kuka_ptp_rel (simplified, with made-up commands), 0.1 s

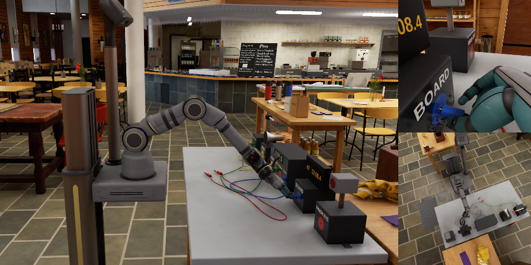R joints 7 54 5 83 84 -42 4, 659 -152 50, 71 -8 -69, -10 -99 2, 11, tips 12 23 104, 13 56 105, 5 37 60. Torso joints 525. Base. Camera 208 -1354 588, 7 97 -23, 100 -7 2

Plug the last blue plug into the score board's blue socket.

PTP_REL {A1 0.79, A2 0.06, A3 0.02, A4 2.67, A5 -8.15, A6 -1.82, A7 8.63}
SET_middle({middle_x 0.0, middle_y 0.1, middle_z 1.7})
